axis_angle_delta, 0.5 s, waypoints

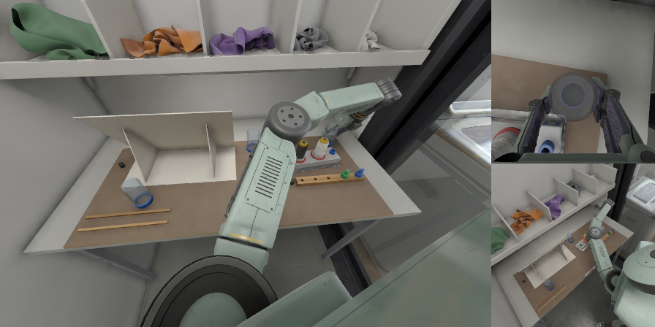R 618 -619 874, 46 -7 -89, -15 -99 0, 53. Base. Head -24 47. Camera 229 -33 1307, 62 -28 -73, -41 -91 0

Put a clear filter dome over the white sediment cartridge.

position: -1.9 1.4 4.6; rotation: 0.05 0.66 0.75 0.4; gripper: 4.7
base: 0.0 0.0 0.0
